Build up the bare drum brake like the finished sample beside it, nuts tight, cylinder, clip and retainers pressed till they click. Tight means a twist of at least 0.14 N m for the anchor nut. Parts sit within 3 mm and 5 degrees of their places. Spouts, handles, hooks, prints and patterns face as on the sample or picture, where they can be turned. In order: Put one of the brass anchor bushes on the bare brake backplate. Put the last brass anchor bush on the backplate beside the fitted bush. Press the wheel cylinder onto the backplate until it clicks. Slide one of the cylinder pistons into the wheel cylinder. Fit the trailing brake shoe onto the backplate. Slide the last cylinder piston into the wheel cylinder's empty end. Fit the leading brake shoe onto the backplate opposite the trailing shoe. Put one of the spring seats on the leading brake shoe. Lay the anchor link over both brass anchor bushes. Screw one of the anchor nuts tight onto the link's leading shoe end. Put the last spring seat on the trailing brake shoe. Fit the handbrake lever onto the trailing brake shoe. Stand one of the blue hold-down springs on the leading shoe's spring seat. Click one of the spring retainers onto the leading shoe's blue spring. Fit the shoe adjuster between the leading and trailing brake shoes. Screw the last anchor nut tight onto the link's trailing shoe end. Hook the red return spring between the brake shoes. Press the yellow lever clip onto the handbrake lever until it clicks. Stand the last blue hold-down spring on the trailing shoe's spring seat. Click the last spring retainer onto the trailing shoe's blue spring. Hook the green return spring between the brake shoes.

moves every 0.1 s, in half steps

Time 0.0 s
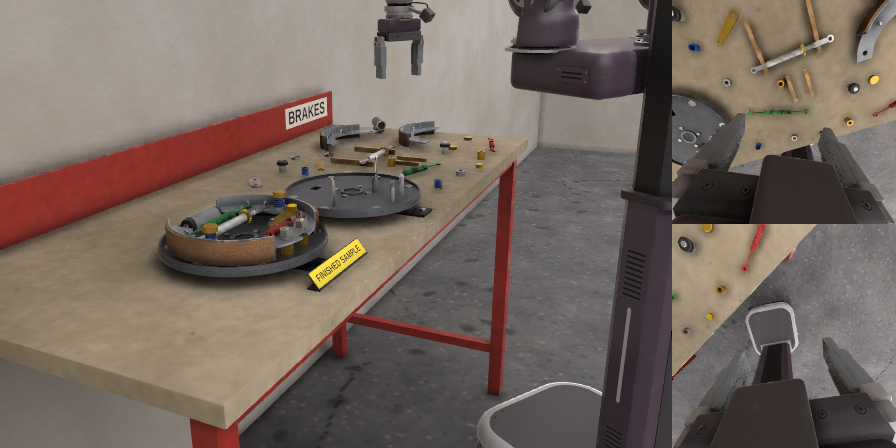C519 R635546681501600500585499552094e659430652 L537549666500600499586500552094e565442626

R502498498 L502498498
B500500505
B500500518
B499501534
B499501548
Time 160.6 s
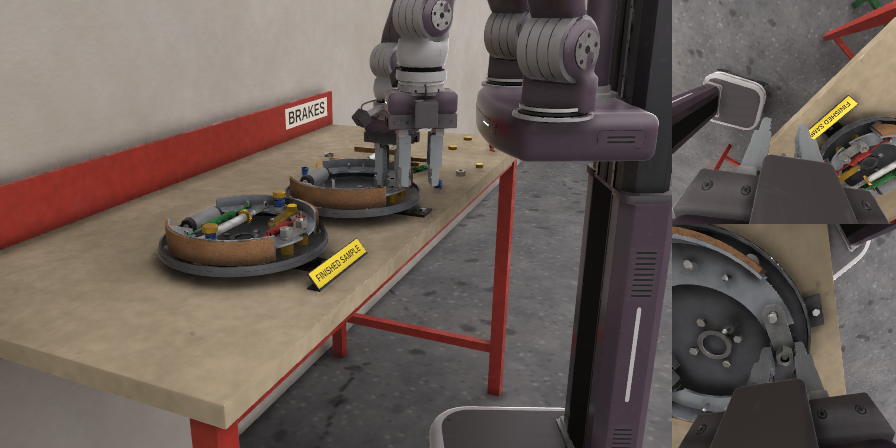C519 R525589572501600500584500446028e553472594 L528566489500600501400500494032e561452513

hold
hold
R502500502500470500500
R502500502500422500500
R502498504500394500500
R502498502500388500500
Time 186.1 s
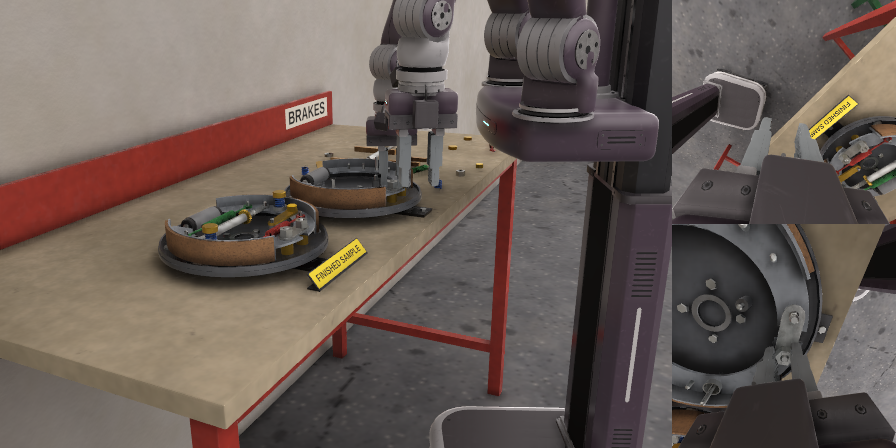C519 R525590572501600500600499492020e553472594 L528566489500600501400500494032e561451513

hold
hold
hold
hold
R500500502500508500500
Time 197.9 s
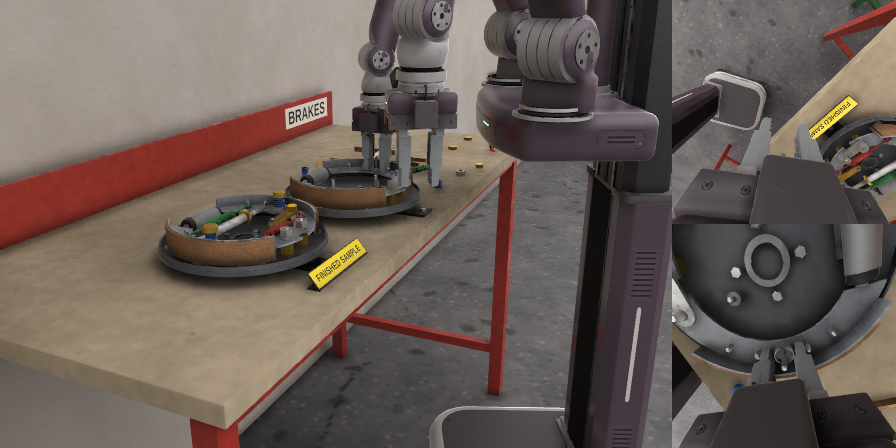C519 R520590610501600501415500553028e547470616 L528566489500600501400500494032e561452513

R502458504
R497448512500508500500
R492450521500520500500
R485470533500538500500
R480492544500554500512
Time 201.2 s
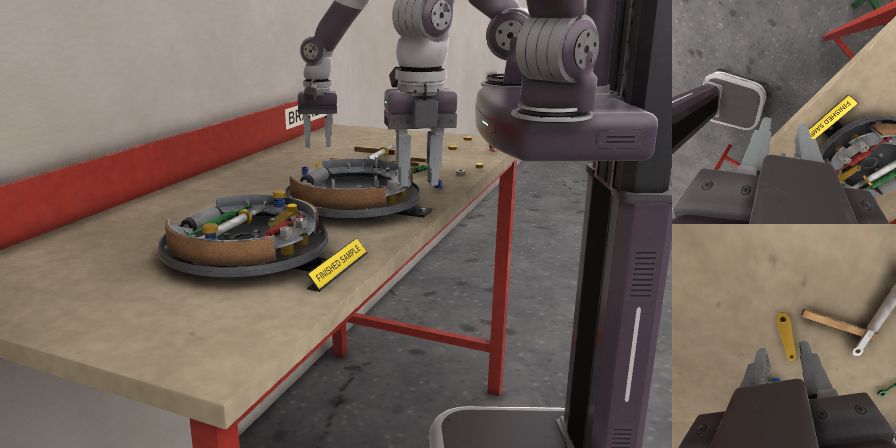C519 R487591672499600500600501503040e534484652 L528566489500600501400500494032e561452513

hold
hold
R504520496500498498496
R507540495500494498500
R507548495500494500500
R507546495500496500500
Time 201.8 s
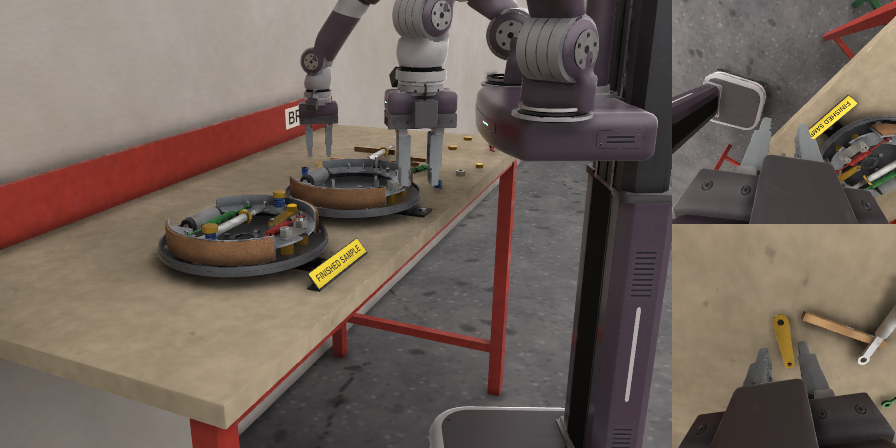C519 R488599671500600500600500506036e531489653 L528566489500600501400500494032e561452513

R506536497
R504520498
R502508500
hold
hold
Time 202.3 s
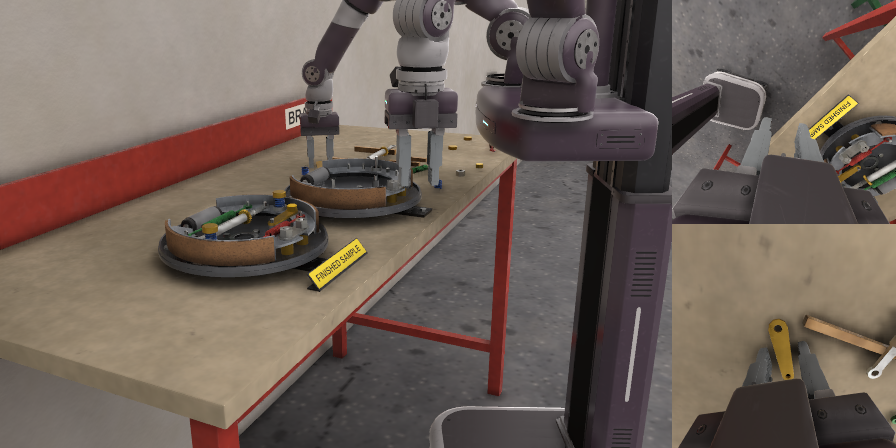C519 R489604670501600500600499507036e530493653 L528566489500600501400500494032e561451513

R502500500500500500464
hold
hold
R502500500
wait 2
R502478498
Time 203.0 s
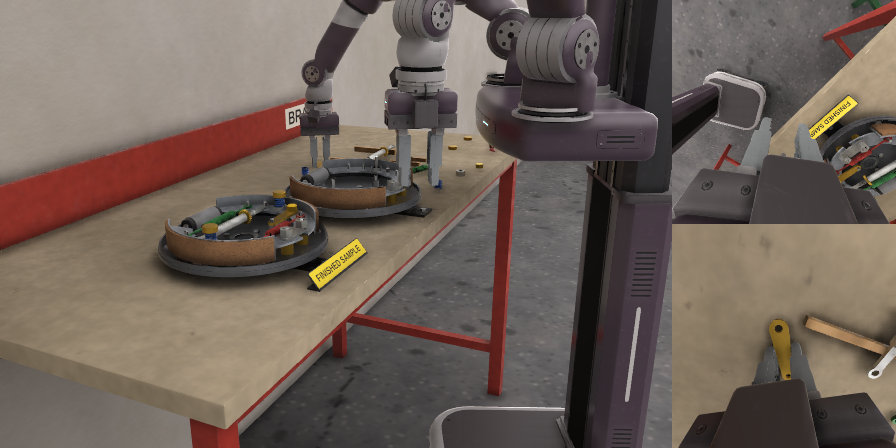C519 R489604670501600500600499507019e530493653 L528566489500600501400500494032e561452513

R505456492
R517442467500506500500
R532442439500514498500
R540452415498518498500
R548464402498520500500
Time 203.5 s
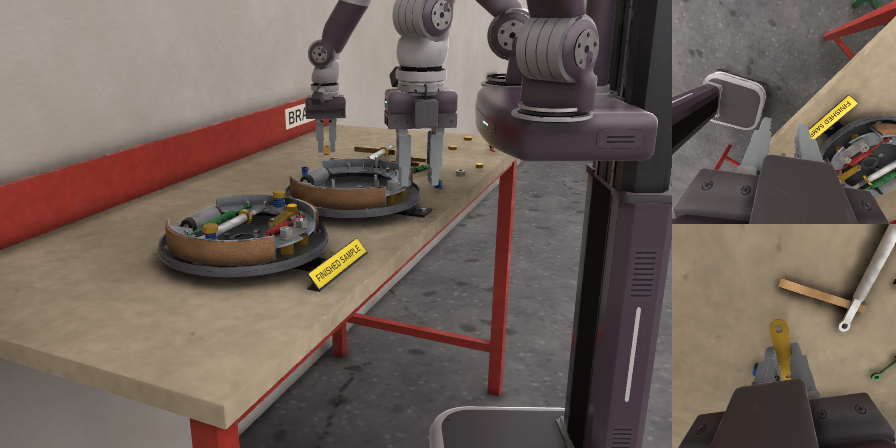C519 R493592661501600501600499500019e536479645 L528566490500600501400500494032e561451513

R550470398498520500500
R550470398498520500500
R550468398498520498500
R550468398498522498500
R550476396498522500500
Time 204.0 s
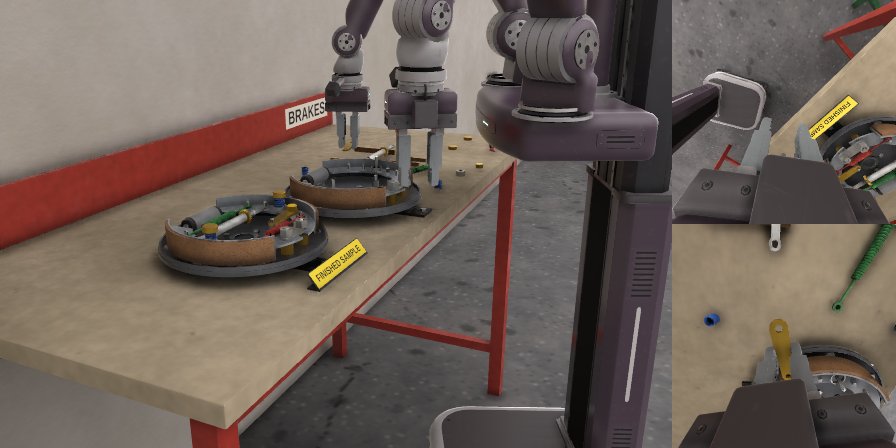C519 R507583630500600501598500479019e546467628 L528566489500600501400500494032e561452513

R552484394498520500500
R552488394496520500500
R550494398496522500500
R545504412498520498500
R535512431498516498500
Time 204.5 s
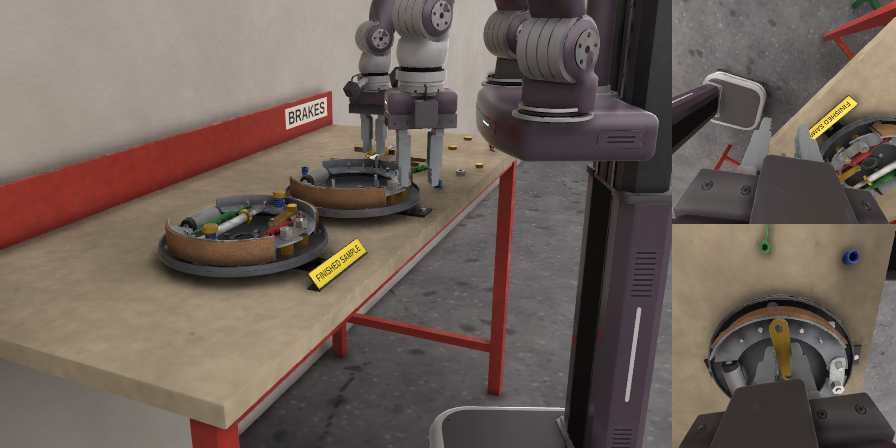C519 R519581602500600501592500460019e554464613 L528566489500600501400500494032e561452513

R522522460
R510528483
R505520494
hold
hold
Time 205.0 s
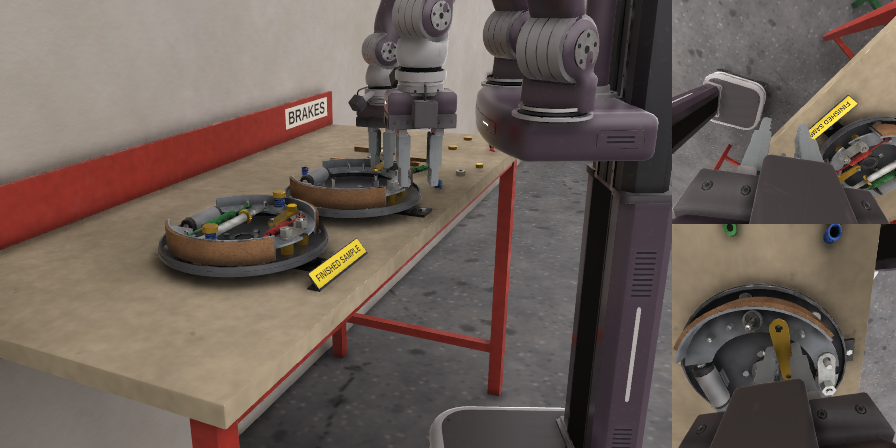C519 R522586596501600500590499457019e552467609 L528566489500600501400500494032e561452513

R502498502
hold
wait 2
R502498504
hold
hold
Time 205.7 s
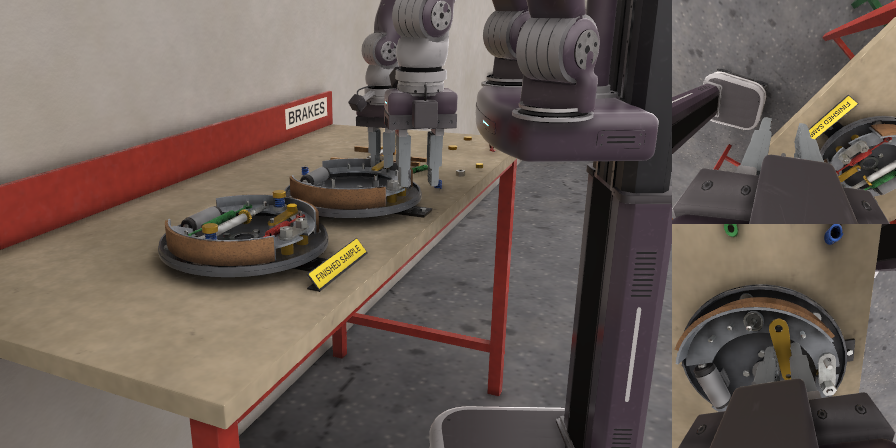C519 R522586597501600500590500457019e552467609 L528566489500600501400500494032e561452513

hold
R502500500
R502504500500498502500
R502506500
R502502502500498502500
R502500502
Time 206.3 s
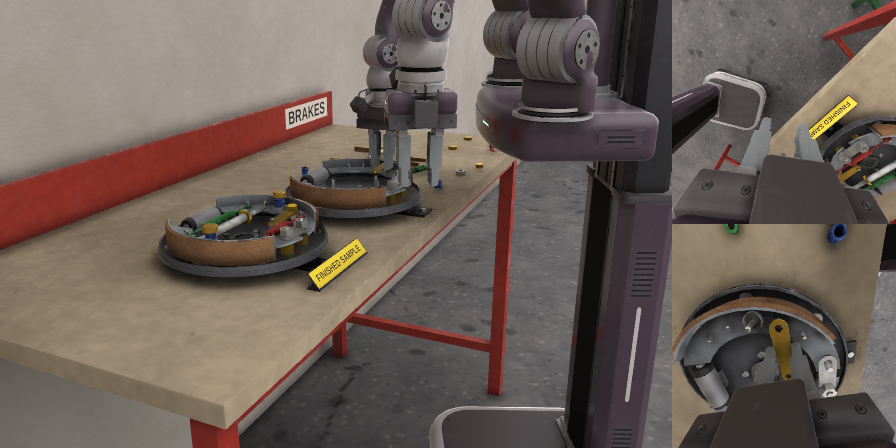C519 R522587596500600500591500458019e552467609 L528566489500600501400500494032e561452513

R502504502
R502508502
R502508502
R502506500
R502506500
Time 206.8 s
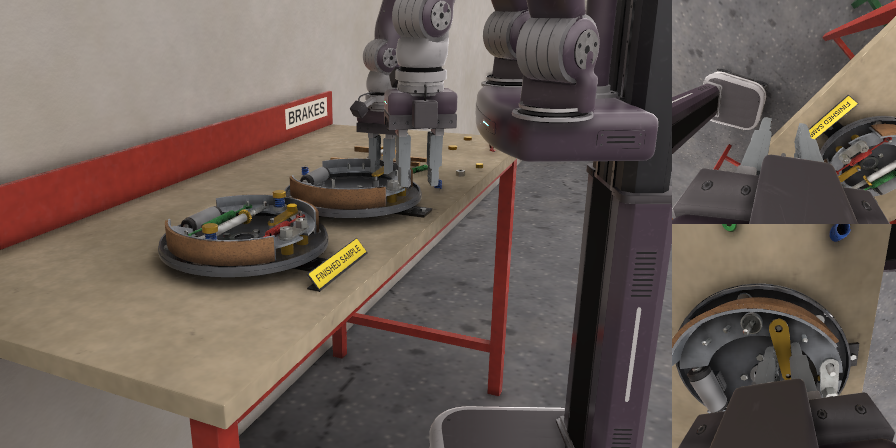C519 R522589596499600500591501458019e551469608 L528566489500600501400500494032e561452513

R502508502
R502508502
R502508502
R502508502
R502506502
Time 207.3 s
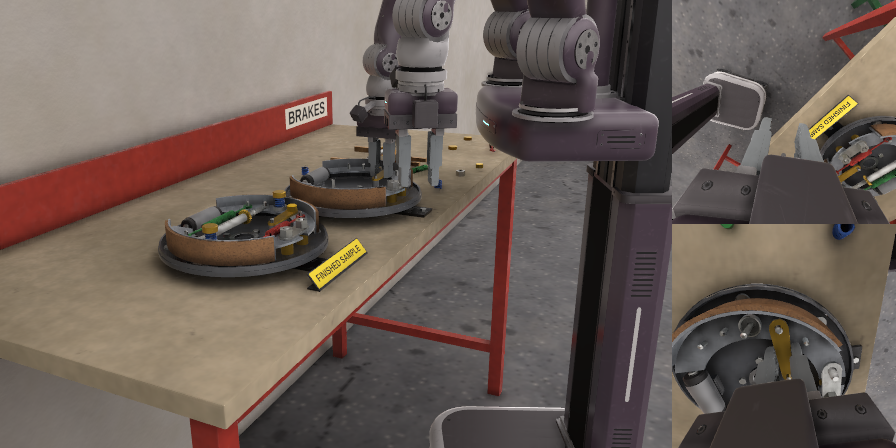C519 R522591596499600500591500458019e549470608 L528566489500600501400500494032e561452513

hold
hold
R502502502500500500510
R502496502500500500505
R502480502
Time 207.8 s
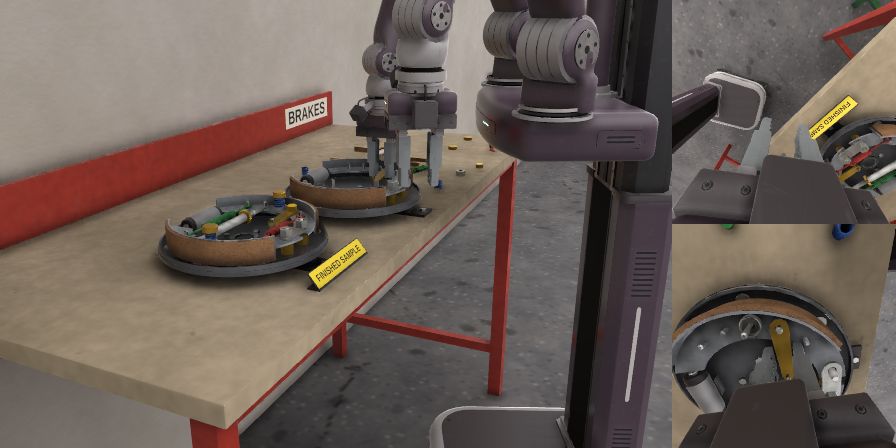C519 R522591596500600500591500458024e549470608 L528566489500600501400500494032e561452513

R499462506
R486452525500502502500
R465452547500502500516
R447470567500502500500
R434490580
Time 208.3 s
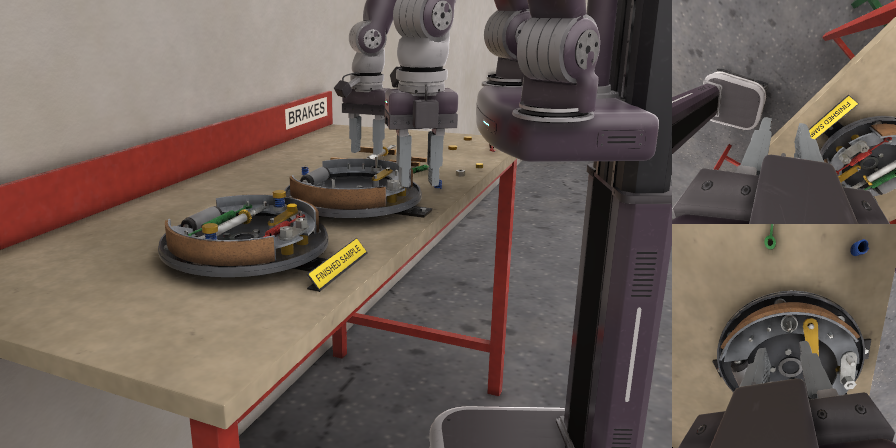C519 R513581608499600499590500457040e551464616 L529566489500600501400500494032e561452513

R432502586500502500500
R432508586
R432514586502502500500
R432516586
R432516586502502502500
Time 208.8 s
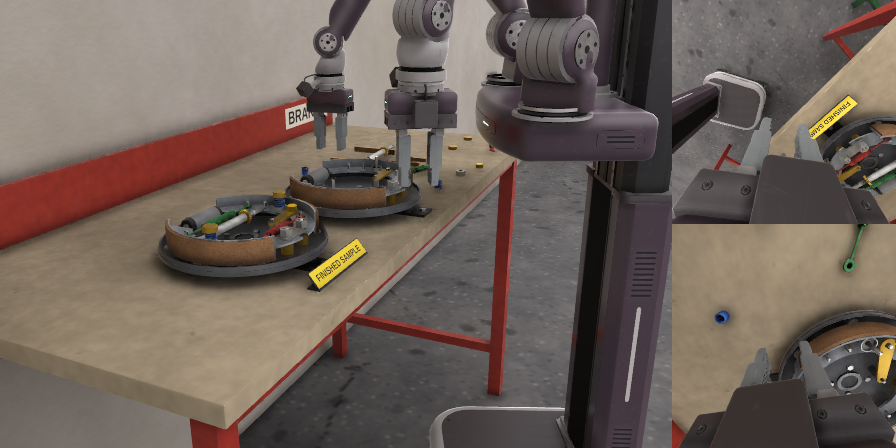C519 R494584631500600499590499456040e540472628 L528566489500600501400500494032e561452513

R432516584
R436518580502502502500
R443522573
R459522552502502502500
R475520532
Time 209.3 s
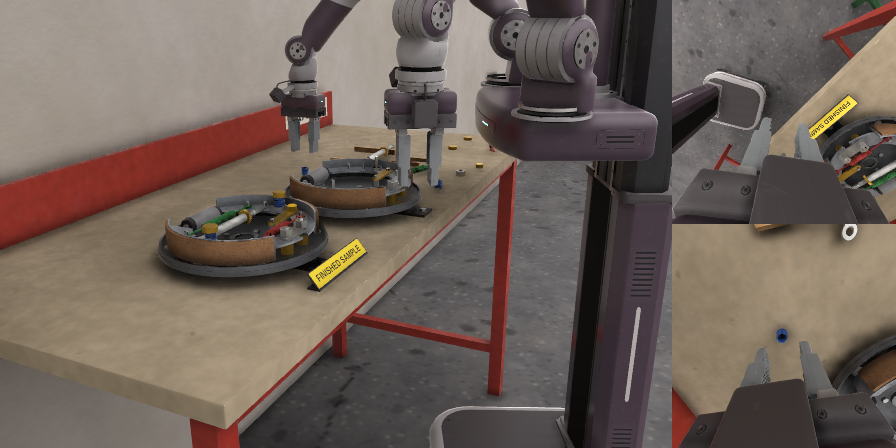C519 R480589648500600499589499454040e530484639 L528566489500600501400500494032e561451513

R489512515
hold
hold
R502498500500500500500
hold
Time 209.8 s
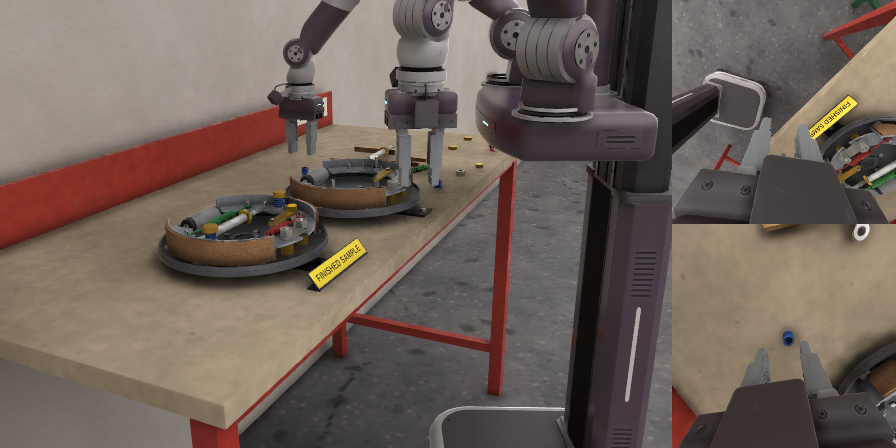C519 R478591650500600500589500454040e529486640 L528566489500600501400500494032e561451513

hold
R506516499500500500494
R510532497
R508536497
R506534499
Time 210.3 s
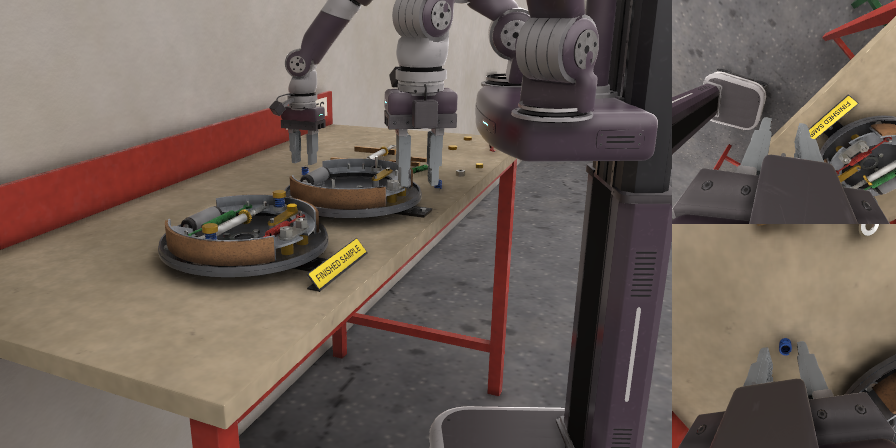C519 R479597650500600500589500454034e527489640 L528566489500600501400500494032e561451513

R504526500
R504516500
R502506500
hold
hold
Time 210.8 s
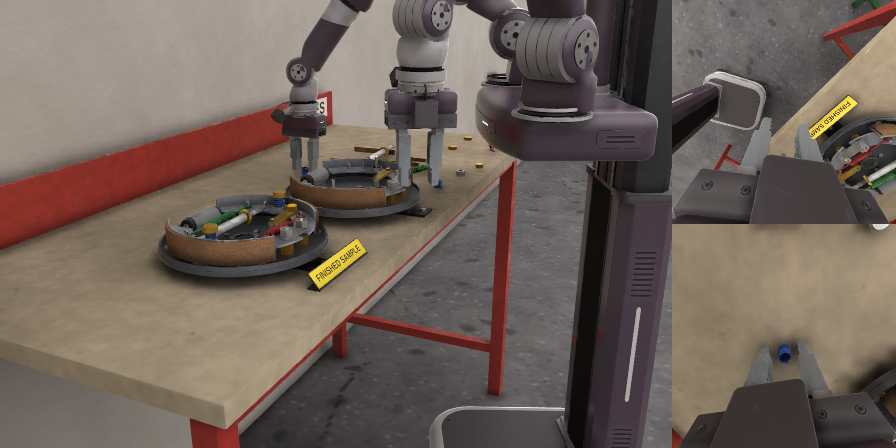C519 R480601649500600500589500454034e526492640 L528566489500600501400500494032e561451513

R502498500500500500466
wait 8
R502498500
hold
hold
R502478498
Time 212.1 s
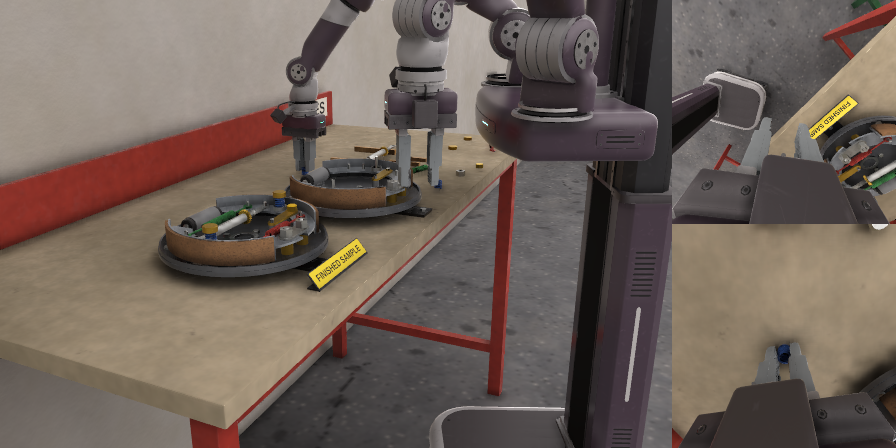C519 R480600649500600500589500454017e526492640 L528566489500600501400500494032e561451513

R505456492
R511442469
R516438441500498500500
R520448416500496498500
R524460400498496498500
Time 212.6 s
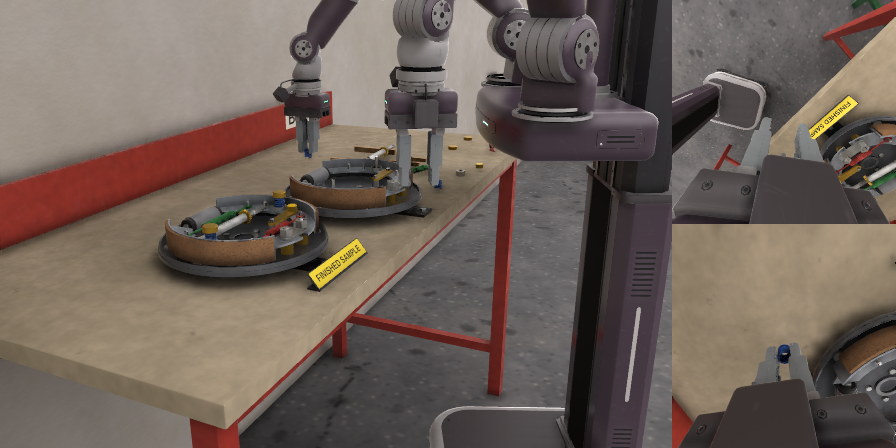C519 R483586635500600501590500456017e532480633 L528566489500600501400500494032e561451513

R524468392498496500500
R527474390498496500500
R527480388
R527484388498496498500
R527486388
